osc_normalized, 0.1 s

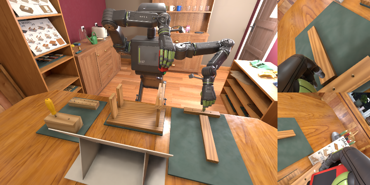R 369 141 1129, 13 -10 -99, 90 44 7, 36, tips 6 20 123, 22 69 125, 5 73 125, -13 76 121, -28 83 110. L 312 402 845, -1 6 -100, -100 -2 1, 32, tips 15 -14 124, 15 -80 125, 6 -43 74, -10 -40 66, -21 -39 59. Base. Camera 1055 164 1397, -81 -20 -56, -24 97 0

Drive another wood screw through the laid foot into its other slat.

[0.000, 0.000, 0.000, 0.000, 0.000, 0.000, 0.57, 0.000, 0.000, 0.000, 0.000, 0.000, 0.000, 0.000, 0.000, 0.000, 0.000, 0.000, 0.000, 0.000, 0.000, 0.000, 0.000, 0.000, 0.000, 0.000, 0.000, 0.000, 0.31, 0.000, 0.000, 0.000, 0.000, 0.000, 0.000, 0.000, 0.000, 0.000, 0.000, 0.000, 0.000, 0.000, 0.000, 0.000, 0.000, 0.000, 0.000]
